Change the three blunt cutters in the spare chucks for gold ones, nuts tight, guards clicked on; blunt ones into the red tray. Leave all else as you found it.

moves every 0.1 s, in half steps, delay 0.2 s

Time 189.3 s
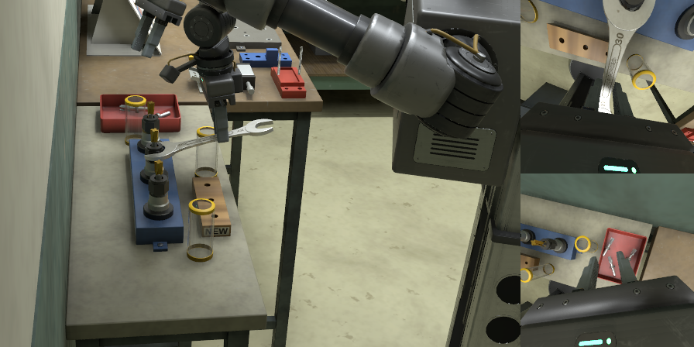C528 R451653656465590475441500581034e528581704 L496666587514599498487503599021e489572531

L496498444497538502500e505480476
L491498444497538502500e505482476
L487498442496538501500e505482479
L483498443496538501500e505484479
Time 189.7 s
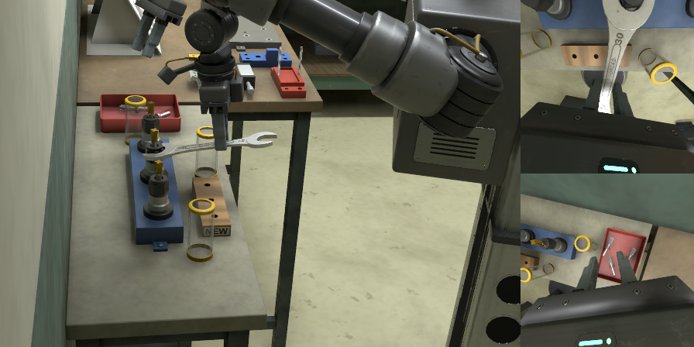C528 R451653657465590475441500581034e528581704 L495666578512599495518503598021e490569526

L478498444496538501500e505484479
L473498443496538501500e506484481
L468498444497538502500e507482480
L464498445495538504500
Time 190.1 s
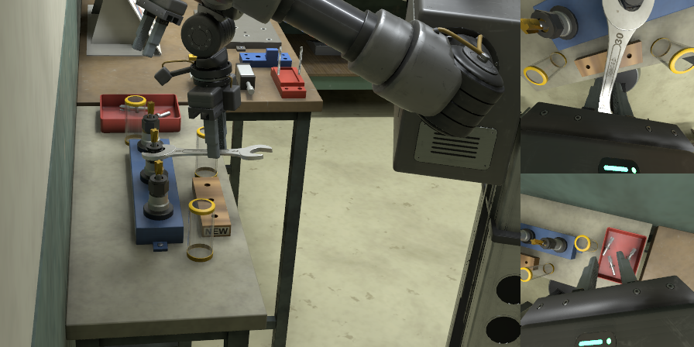C528 R451653657465590475441500581034e528580704 L493666571511599492540502591022e490566521

L460498445495538504500
L458498449495536504500
L466500461495522504500
L474500472
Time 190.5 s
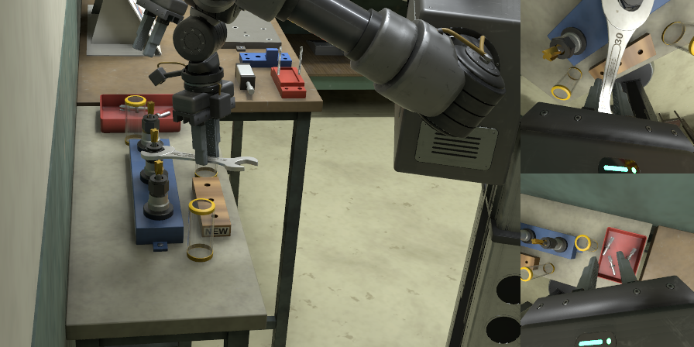C528 R451653657465590475441500581034e528580704 L489666564509599490563502577022e491565517

L478500477495502506500
hold
hold
L491500492496496505500
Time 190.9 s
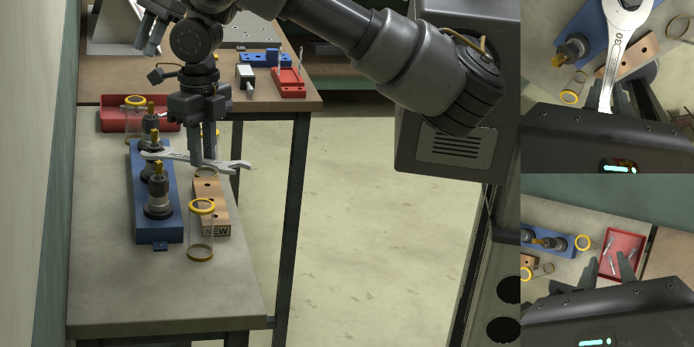C528 R451653657465590475441500581034e528580704 L488666564509599490566502575022e491564517

L504500502496490505500
L513498498
L519494486
L525488474
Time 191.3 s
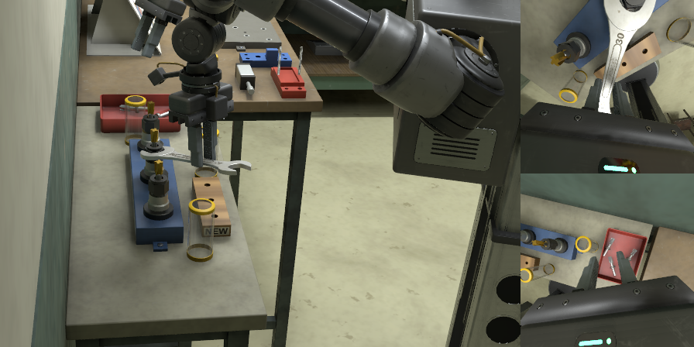C528 R450653655465590475441500581034e528580704 L489666563507599489563504577021e491564518

R504498502 L532484469498494501500
L534472485499472498500
R502498499 L534458505500446497500e513476480
R500500500 L541448522500420500500e516474481
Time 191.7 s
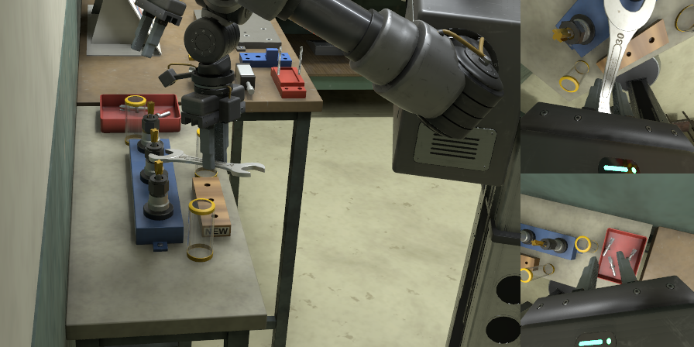C528 R451653656465590475441500581034e528581704 L495663559508599489556505583021e492562513

L550444530501402502500e513478478
R502498499 L551446532500394500500e512482476
L547458527502398499500e509488478
L530510517502436499500e492516496
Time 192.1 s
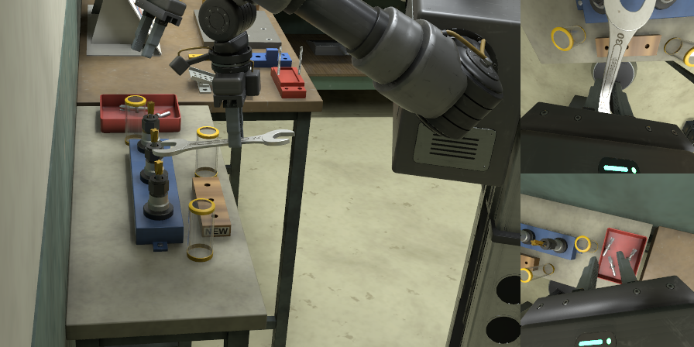C528 R451653656465590475441500581034e528580704 L505652564513599496491505599021e495557509

L512560509502476499500e474544515
L502574503e470552517
L498556501e480542517
L491530492498504501500e490522503
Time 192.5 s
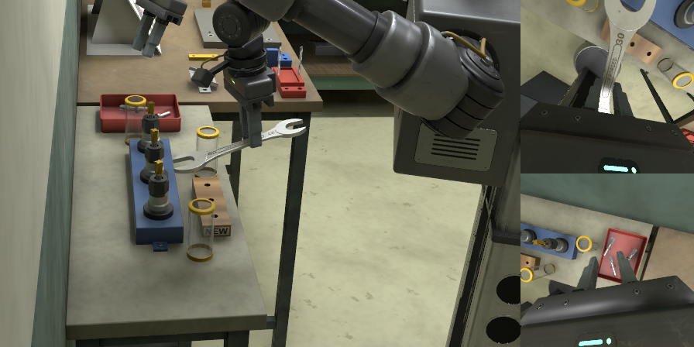C528 R451653656465590475441500581034e528580704 L509660567514599501463505593021e492563510

L485510486500506503500e497508492
L485502486501504502500e500502487
L488502494500502500500e499500496
L490500503
